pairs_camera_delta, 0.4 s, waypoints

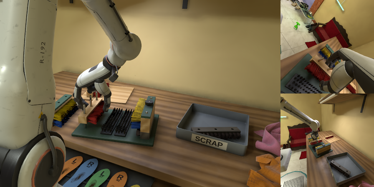R -178 51 879, 2 80 60, -99 -9 14, 61, tips 22 25 177, 34 107 178, 9 107 178, -14 60 80, -31 59 72. Base. Camera 461, 4 -93 -38

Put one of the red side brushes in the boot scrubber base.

position x=-2 y=+25 z=+10 rotation rx=+0.6 ry=+0.3 rz=+0.6 grip=-15 thumb thumb_x=+1 thumb_y=+20 thumb_z=-3 index index_x=-1 index_y=-9 index_z=-1 middle middle_x=+0 middle_y=-10 middle_z=-2 ring ring_x=+0 ring_y=+0 ring_z=+0 little little_x=+1 little_y=+0 little_z=+0 | base forward=+0 left=+0 turn_left=+0.0
